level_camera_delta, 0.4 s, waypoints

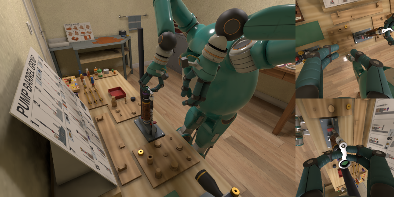R 0 368 627, -32 94 -6, -84 -32 -44, 6, tips 0 -13 129, 12 10 131, -12 10 131. L 124 280 440, -33 94 10, -14 -15 98, 28, tips 0 23 146, 12 -22 146, -12 -23 146. Base. Camera 617, -1 54 84, 100 1 0

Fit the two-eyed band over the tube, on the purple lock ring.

R500514500500500500494t500505498i500494496m500494496 L500500500500500500501t500500500i500501500m500500500 B500500500
